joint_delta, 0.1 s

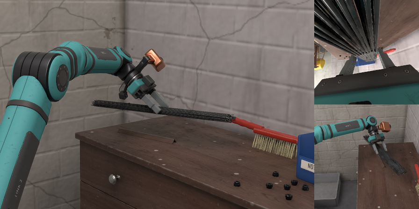R joints -92 35 62 -49 91 100, 198 918 117, 75 -8 -66, 9 100 -2, 61. Camera 706 -749 511, -29 93 -21, 95 30 2

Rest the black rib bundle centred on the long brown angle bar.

R486473543494421453490
